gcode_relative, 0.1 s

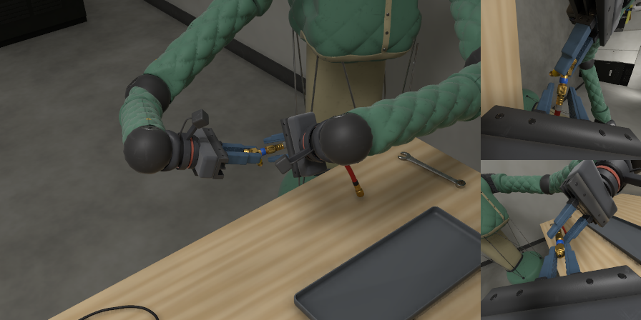R 806 -375 988, -27 91 -32, 96 29 1, 15. L 793 -332 989, -65 -54 -53, -53 -17 83, 27. Camera 1721 -398 1663, -80 0 -60, 4 100 -5

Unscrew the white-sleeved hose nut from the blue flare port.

T1 G91 G1 X0.0 Y0.1 Z0.0 A0.0 B0.0 C0.0 S0.1
T2 G91 G1 X-0.1 Y-0.1 Z0.1 A2.7 B-8.9 C-0.6 S27.2
